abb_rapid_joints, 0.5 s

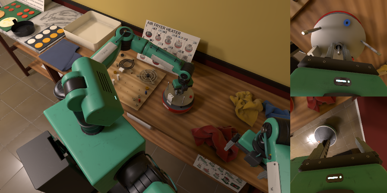R joints 14 116 17 122 -51 101 -144, 351 -408 1286, 0 0 -100, 0 -100 0, 110. L joints 96 18 -107 88 93 -78 132, 618 41 971, 4 6 -100, 89 -46 0, 27. Torso joints 676. Base. Camera -10 -323 1887, 40 43 -81, 74 -67 1
T_ROB_R: MoveAbsJ [13.6,115.7,17.0,121.8,-51.5,100.8,-143.7], vmax, fine, tool0;
T_ROB_R: g_MoveTo 110.0;
T_ROB_L: MoveAbsJ [96.4,17.9,-107.1,88.0,93.2,-77.7,131.7], vmax, fine, tool0;
T_ROB_L: g_MoveTo 27.4;
Set_torso [676.1];
Set_base [0.0,0.0,0.0];

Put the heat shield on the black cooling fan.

T_ROB_L: MoveAbsJ [96.9,17.6,-107.9,87.9,93.8,-77.1,131.7], vmax, fine, tool0;
T_ROB_L: g_MoveTo 41.7;
Set_base [0.1,0.2,0.0];
